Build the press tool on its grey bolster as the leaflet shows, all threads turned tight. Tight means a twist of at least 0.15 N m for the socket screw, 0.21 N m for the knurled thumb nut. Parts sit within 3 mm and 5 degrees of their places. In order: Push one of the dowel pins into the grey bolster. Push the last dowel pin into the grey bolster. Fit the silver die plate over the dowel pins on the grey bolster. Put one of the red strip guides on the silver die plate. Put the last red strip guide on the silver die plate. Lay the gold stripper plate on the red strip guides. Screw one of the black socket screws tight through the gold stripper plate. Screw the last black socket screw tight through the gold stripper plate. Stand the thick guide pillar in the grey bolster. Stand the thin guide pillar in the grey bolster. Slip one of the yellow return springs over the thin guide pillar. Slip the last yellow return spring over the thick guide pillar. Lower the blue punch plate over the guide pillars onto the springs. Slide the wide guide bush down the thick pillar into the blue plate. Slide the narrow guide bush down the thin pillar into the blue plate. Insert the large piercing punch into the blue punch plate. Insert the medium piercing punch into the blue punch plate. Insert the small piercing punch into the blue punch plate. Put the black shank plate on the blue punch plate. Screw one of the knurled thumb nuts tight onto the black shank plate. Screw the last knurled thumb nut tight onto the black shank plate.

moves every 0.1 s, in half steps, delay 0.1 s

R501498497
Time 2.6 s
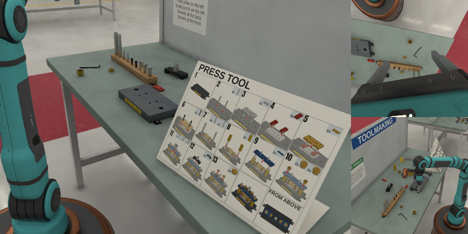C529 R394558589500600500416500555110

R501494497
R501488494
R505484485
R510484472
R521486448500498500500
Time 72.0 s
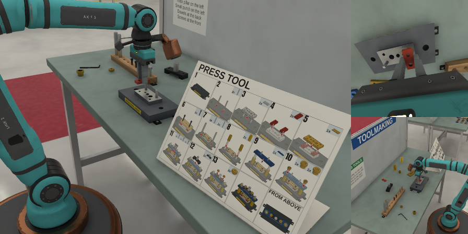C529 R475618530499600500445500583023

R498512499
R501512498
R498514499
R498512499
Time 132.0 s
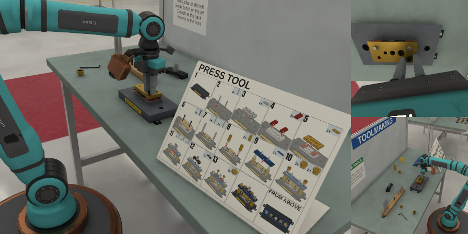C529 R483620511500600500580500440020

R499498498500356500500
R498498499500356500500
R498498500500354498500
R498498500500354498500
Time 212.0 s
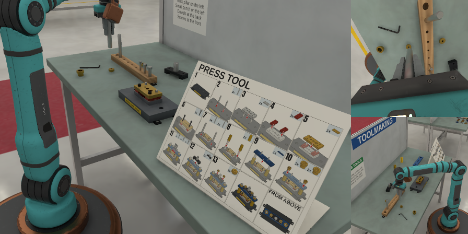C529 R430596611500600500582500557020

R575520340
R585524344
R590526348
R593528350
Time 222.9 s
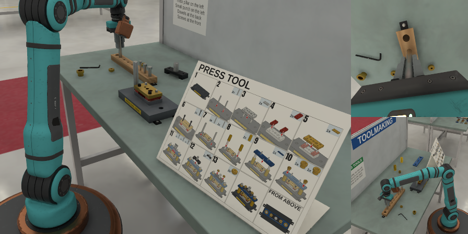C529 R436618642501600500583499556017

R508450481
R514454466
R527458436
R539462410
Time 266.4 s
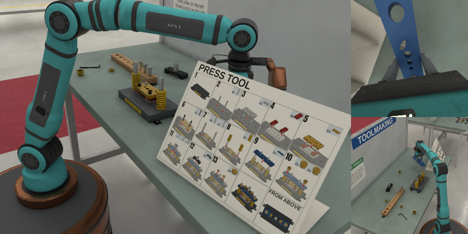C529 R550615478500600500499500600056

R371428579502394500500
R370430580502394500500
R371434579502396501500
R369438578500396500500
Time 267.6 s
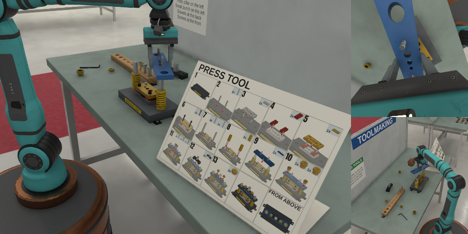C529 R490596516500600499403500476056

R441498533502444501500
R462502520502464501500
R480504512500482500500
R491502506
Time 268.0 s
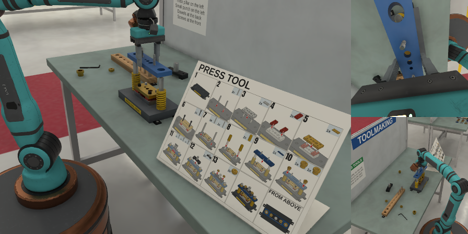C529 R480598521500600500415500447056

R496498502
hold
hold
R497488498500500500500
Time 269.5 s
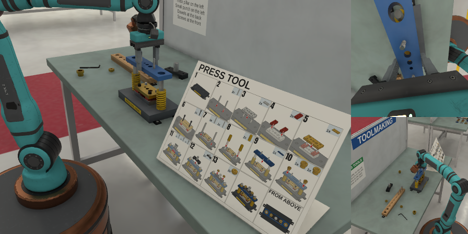C529 R480601522500600500417500444056

R497502501
R497502501
R497504501
R497502498
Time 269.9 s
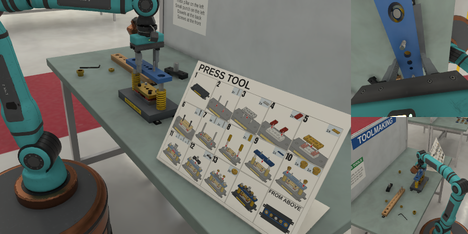C529 R480604522500600500417500444056

R497502498
R497502498
R497502501
R497502501
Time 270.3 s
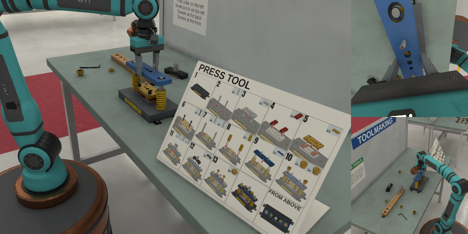C529 R480606522500600500417500444056

R497502501
R496502499
R496502499
R498502499
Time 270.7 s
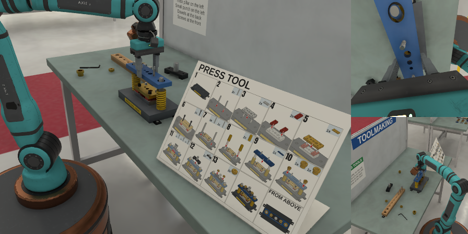C529 R480608522500600500417500444056

R498502499
R498502499
R497502501
R496502499
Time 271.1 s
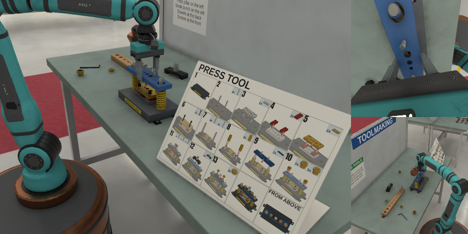C529 R480610522500600500417500444056

R496504499
hold
R498496499
hold
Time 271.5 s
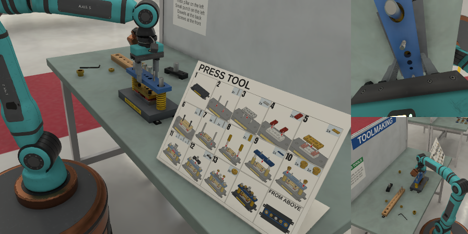C529 R480613522500600500417500444056

hold
R497488501
hold
R496488499
hold
R497498498500500500512
R498498499
hold
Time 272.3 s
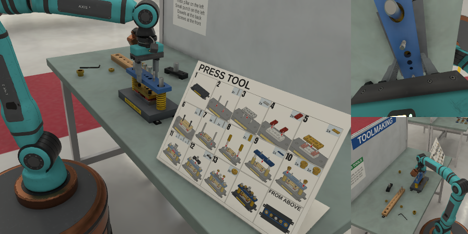C529 R480613522500600500417500444056

R500502500
hold
hold
hold
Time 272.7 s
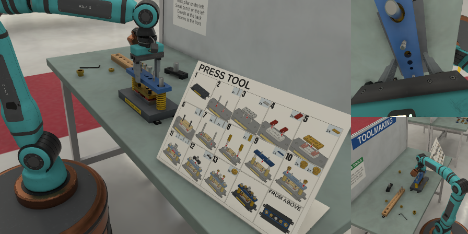C529 R480613522500600500417500444068

hold
hold
hold
R497500498
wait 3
R498484499
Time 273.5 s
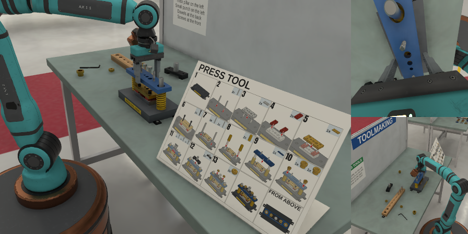C529 R480613522500600500417500444068

R497472501
R497458501
R495454504
R489458517
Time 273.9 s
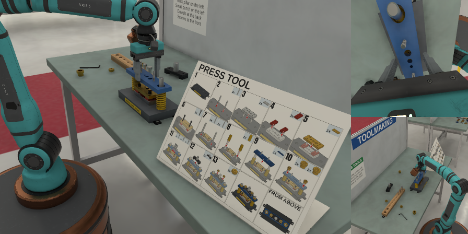C529 R480610522500600500417500444068

R481466533
R461478558
R444486580500500500490
R421496604
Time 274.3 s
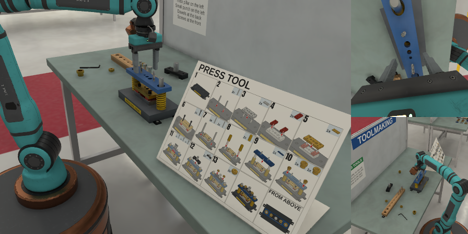C529 R477604526500600500417499444068

R403504616
R385512621
R375520618
R367528611
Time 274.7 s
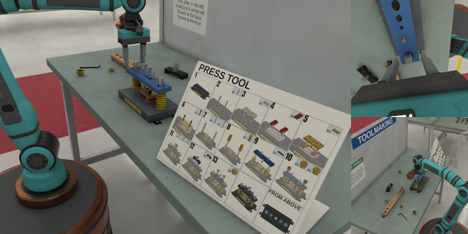C529 R464605544500600499417499444058

R365532604
R365536597
R366538591
R371538584
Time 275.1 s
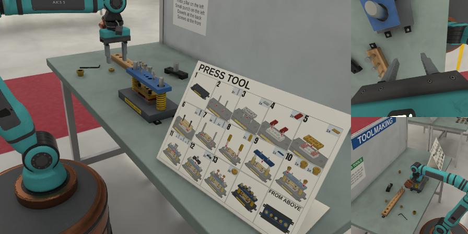C529 R443609561500600499417499444058

R376538580
R380538578
R382538577
R385536577
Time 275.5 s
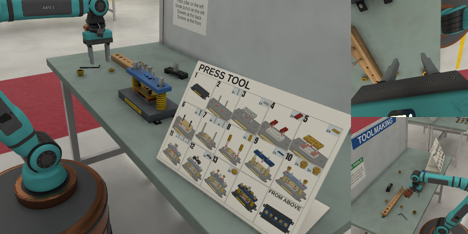C529 R423616575500600499417500444058

R389538575
R397540573
R414540562
R436538548
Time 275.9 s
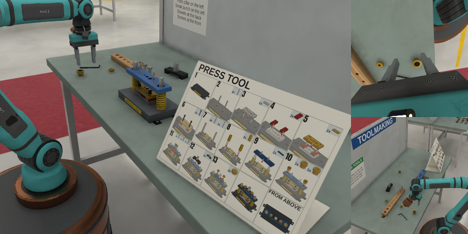C529 R406622587500600499417500444058

R457534531
R476528518
R488520507
hold
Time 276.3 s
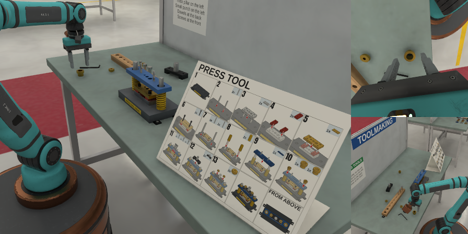C529 R397628593500600499417500444058

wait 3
R500498500
hold
hold
R503498499
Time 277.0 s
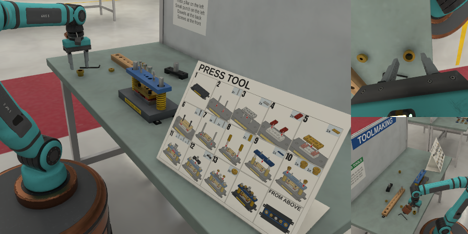C529 R397629594500600500417499444058

hold
hold
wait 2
R498502499
R498508499
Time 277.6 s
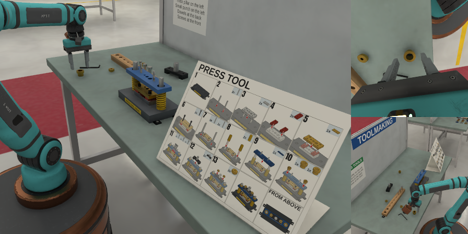C529 R397629594500600500417499444058

R498518499
R498524499
R498524499
R500518500
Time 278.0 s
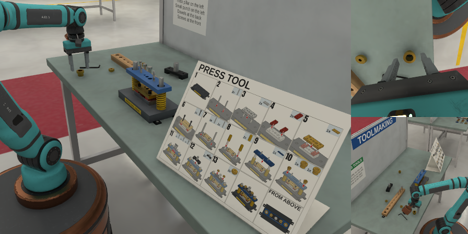C529 R397631594500600500417499444058

R500510500
hold
hold
hold
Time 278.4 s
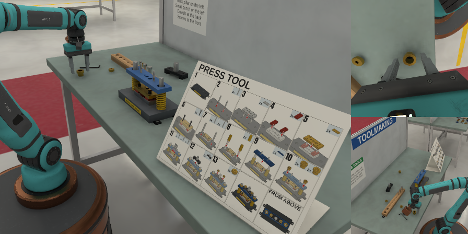C529 R397634594500600500417499444058

hold
hold
R498500499500500500465
hold
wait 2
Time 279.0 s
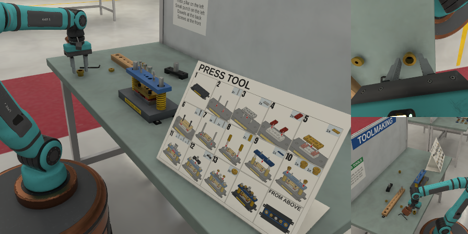C529 R397634594500600500417499444035

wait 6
R499498497
hold
hold
R498488499
R499478497
R503462495
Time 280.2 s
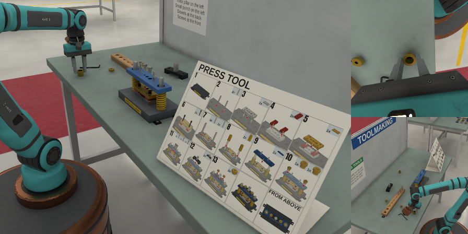C529 R397634593499600500417499444033

R511450491
R529438478
R549432463
R573428445
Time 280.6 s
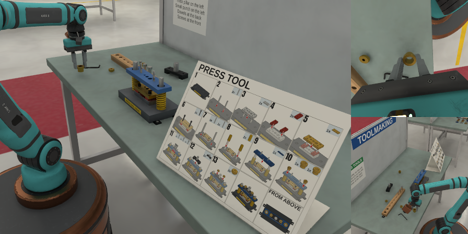C529 R399627592499600500417499444033

R589430432
R600432422
R605434418
R608436416
